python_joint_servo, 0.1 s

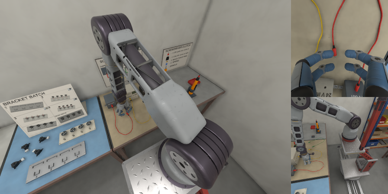R joints -13 60 110 0 10 -86, 673 108 51, 1 0 -100, -16 99 0, 25, tips 19 -20 131, 18 20 131, -18 20 131, -18 -20 131. Torso joints 555. Base. Head -27 49. Camera 188 155 772, 59 -30 -75, -45 -89 0
arm.servo_j([-0.218, 1.040, 1.914, -0.006, 0.183, -1.503])
arm.gripper.move(0.025)
arm.move_thumb(0.019, -0.020, 0.131)
arm.move_index(0.018, 0.020, 0.131)
arm.move_middle(-0.018, 0.020, 0.131)
arm.move_ring(-0.018, -0.020, 0.131)
torso.move(0.555)
base.move(0.000, 0.000, 0.000)
head.move(-0.469, 0.852)

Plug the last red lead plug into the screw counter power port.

arm.servo_j([-0.196, 1.057, 1.950, -0.018, 0.141, -1.566])
